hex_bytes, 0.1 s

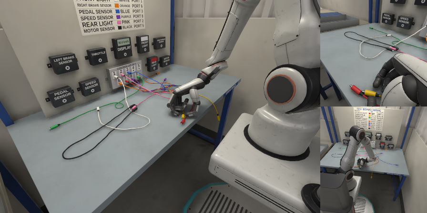R 95 420 599, -11 86 -51, -98 0 21, 11, tips 25 44 154, 25 90 157, 9 62 106, -14 57 94, -30 55 85. Base. Camera 422, -1 52 86, 100 2 0

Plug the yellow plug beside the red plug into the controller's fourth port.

800800800800800800F537F58427FD8017C0801800800800800800800800800800800800800
